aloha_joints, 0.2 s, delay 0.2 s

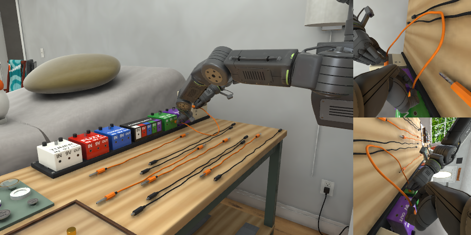R joints 90 38 -104 75 118 -26 -84, 683 -136 859, 64 0 -77, 0 100 0, 0, tips 14 30 91, 16 45 92, 6 36 57, -8 35 50, -18 34 45. L joints 96 1 -142 51 19 14 50, 706 -28 802, 64 -1 -77, 2 100 0, 0, tips 15 -30 91, 15 -46 93, 6 -37 54, -8 -35 49, -18 -34 44. Torso joints 622. Base. Camera -13 930 1135, 59 -77 -25, -79 -61 -1
[1.675, 0.012, -2.481, 0.891, 0.333, 0.248, 0.878, 0.00, 0.015, -0.030, 0.091, 0.015, -0.046, 0.093, 0.006, -0.037, 0.054, -0.008, -0.035, 0.049, -0.018, -0.034, 0.044, 1.568, 0.662, -1.821, 1.304, 2.053, -0.458, -1.473, 0.00, 0.014, 0.030, 0.091, 0.016, 0.045, 0.092, 0.006, 0.036, 0.057, -0.008, 0.035, 0.050, -0.018, 0.034, 0.045, 0.622, 0.000, 0.000, 0.000]

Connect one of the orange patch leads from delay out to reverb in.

[1.680, 0.020, -2.473, 0.914, 0.322, 0.237, 0.882, 0.00, 0.015, -0.031, 0.089, 0.016, -0.046, 0.091, 0.006, -0.036, 0.058, -0.008, -0.034, 0.052, -0.018, -0.034, 0.046, 1.568, 0.664, -1.823, 1.307, 2.052, -0.457, -1.471, 0.00, 0.015, 0.034, 0.089, 0.016, 0.042, 0.090, 0.006, 0.037, 0.057, -0.008, 0.035, 0.050, -0.018, 0.034, 0.045, 0.622, 0.000, 0.000, 0.000]
